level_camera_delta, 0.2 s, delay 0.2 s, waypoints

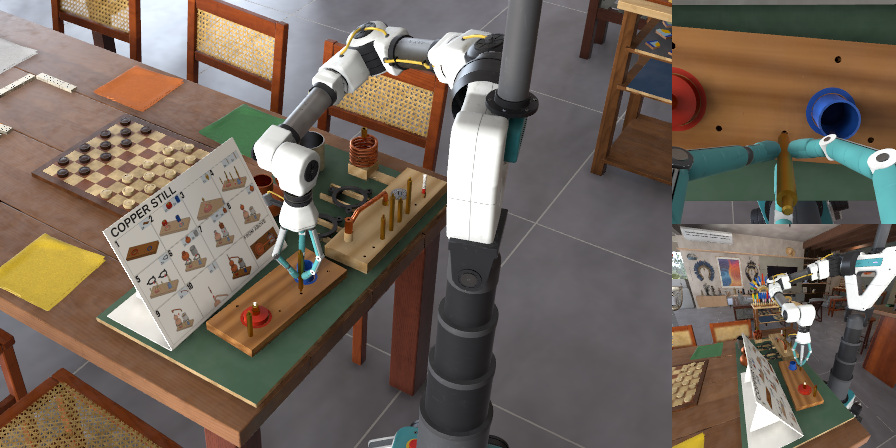R -72 1399 1569, 0 100 0, 90 0 44, 8, tips 0 -10 199, 9 5 199, -9 5 199. Base. Camera 1496, 0 63 78, 100 0 0

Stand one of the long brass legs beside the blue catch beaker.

R499504500500500500492t500506498i491496497m509495496 B500501500
